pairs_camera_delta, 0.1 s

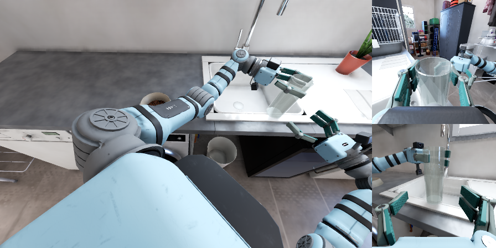R 415 -17 458, -34 -76 56, 94 -28 19, 110. L 392 -126 442, 83 51 -23, -55 69 -46, 64. Camera 1375, 0 -55 -83

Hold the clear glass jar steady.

R: position x=-12 y=-27 z=+21 rotation rx=-0.4 ry=+0.2 rz=+0.2 | L: position x=+2 y=+7 z=+3 rotation rx=+0.0 ry=+0.1 rz=+1.1 grip=-10
